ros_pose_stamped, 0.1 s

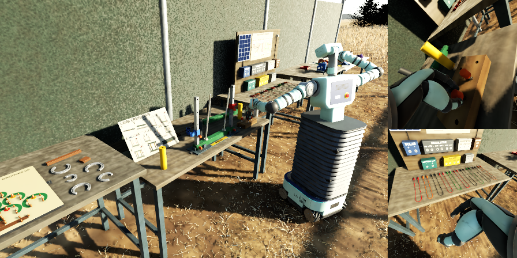R 371 -325 426, -3 62 -78, 88 -36 -32, 30, tips 13 10 105, 13 69 106, 5 36 62. L 450 448 75, 0 1 -100, -99 11 0, 14, tips 13 -25 104, 21 -52 105, 5 -52 105. Base. Camera -1211 1681 883, 84 -35 -41, -39 -92 -2
right_pose: {position: {x: 0.3707, y: -0.3249, z: 0.4264}, orientation: {x: -0.808, y: -0.487, z: -0.157, w: 0.290}}
right_gripper: {position: 0.0296}
right_thumb: {thumb_x: 0.0130, thumb_y: 0.0103, thumb_z: 0.1047}
right_index: {index_x: 0.0126, index_y: 0.0686, index_z: 0.1057}
right_middle: {middle_x: 0.0055, middle_y: 0.0363, middle_z: 0.0618}
left_pose: {position: {x: 0.4499, y: 0.4479, z: 0.0747}, orientation: {x: -0.665, y: 0.747, z: 0.003, w: 0.001}}
left_gripper: {position: 0.0139}
left_thumb: {thumb_x: 0.0128, thumb_y: -0.0253, thumb_z: 0.1040}
left_index: {index_x: 0.0205, index_y: -0.0521, index_z: 0.1055}
left_middle: {middle_x: 0.0054, middle_y: -0.0515, middle_z: 0.1054}
base: {forward: 0.0000, left: 0.0000, turn_left: 0.000}

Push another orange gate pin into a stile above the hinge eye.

right_pose: {position: {x: 0.3706, y: -0.3250, z: 0.4264}, orientation: {x: -0.808, y: -0.488, z: -0.157, w: 0.290}}
right_gripper: {position: 0.0297}
right_thumb: {thumb_x: 0.0131, thumb_y: 0.0102, thumb_z: 0.1047}
right_index: {index_x: 0.0126, index_y: 0.0688, index_z: 0.1058}
right_middle: {middle_x: 0.0055, middle_y: 0.0363, middle_z: 0.0619}
left_pose: {position: {x: 0.4498, y: 0.4479, z: 0.0748}, orientation: {x: -0.665, y: 0.747, z: 0.003, w: 0.001}}
left_gripper: {position: 0.0001}
left_thumb: {thumb_x: 0.0130, thumb_y: -0.0316, thumb_z: 0.1022}
left_index: {index_x: 0.0194, index_y: -0.0478, index_z: 0.1044}
left_middle: {middle_x: 0.0054, middle_y: -0.0465, middle_z: 0.1034}
base: {forward: 0.0000, left: -0.0001, turn_left: 0.000}
